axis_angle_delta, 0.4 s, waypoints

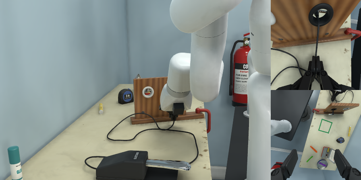R 301 -270 374, 7 23 -97, 88 44 17, 89. L 354 83 54, 25 -60 -76, -93 -37 -1, 3. Camera 121 1081 373, 34 -91 -22, -94 -34 -4

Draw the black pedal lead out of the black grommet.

right position: 0.0 0.0 0.0
left position: -1.2 3.3 -1.5; rotation: 0.71 0.63 -0.32 1.6; gripper: 0.0
